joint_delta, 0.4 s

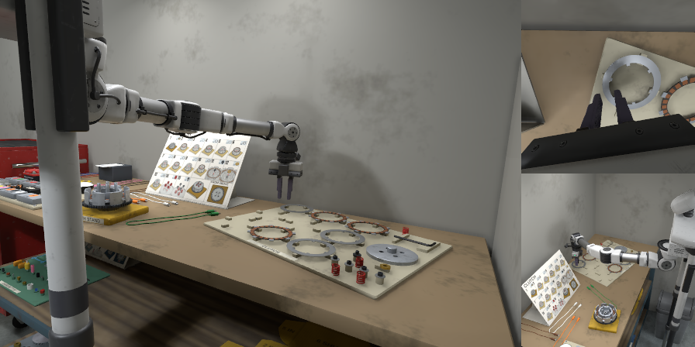R joints -8 86 93 50 92 85 130, 893 -192 58, 0 1 -100, 15 -99 -1, 23. Torso joints 682. Base. Camera -174 -592 299, 90 42 -14, 43 -90 4

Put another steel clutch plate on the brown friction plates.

R494486504502505484508500 B500500500
